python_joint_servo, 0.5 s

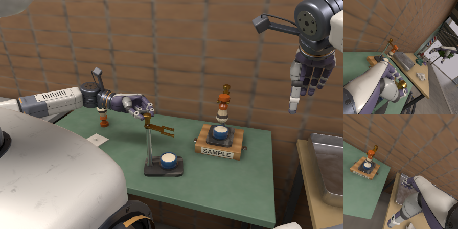R joints 113 53 -89 102 80 -82 49, 582 -243 344, 0 0 -100, 100 0 0, 96, tips 15 -12 123, 21 106 124, 4 106 125, -13 107 122, -28 104 102. L joints 57 56 -62 85 151 -52 -4, 562 165 207, -40 -89 -24, -91 41 -1, 11, tips 15 -28 124, 15 -63 126, 7 -45 63, -10 -43 56, -22 -42 51. Torso joints 679. Base. Camera -16 -255 584, 77 44 -47, 49 -87 -1
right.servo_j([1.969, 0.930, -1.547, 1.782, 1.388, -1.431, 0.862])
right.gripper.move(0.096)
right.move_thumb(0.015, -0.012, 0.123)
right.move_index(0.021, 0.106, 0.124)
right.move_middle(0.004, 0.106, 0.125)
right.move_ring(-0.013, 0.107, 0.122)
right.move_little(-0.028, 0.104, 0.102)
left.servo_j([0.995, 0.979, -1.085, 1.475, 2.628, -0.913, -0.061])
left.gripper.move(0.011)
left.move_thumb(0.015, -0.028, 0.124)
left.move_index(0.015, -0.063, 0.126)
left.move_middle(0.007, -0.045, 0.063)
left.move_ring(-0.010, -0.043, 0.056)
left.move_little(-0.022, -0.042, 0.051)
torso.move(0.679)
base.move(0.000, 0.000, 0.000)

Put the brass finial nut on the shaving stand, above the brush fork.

left.servo_j([0.973, 0.972, -1.063, 1.471, 2.613, -0.917, -0.060])
left.gripper.move(0.000)
left.move_thumb(0.017, -0.051, 0.117)
left.move_index(0.019, -0.040, 0.117)
left.move_middle(0.007, -0.045, 0.062)
left.move_little(-0.021, -0.041, 0.051)
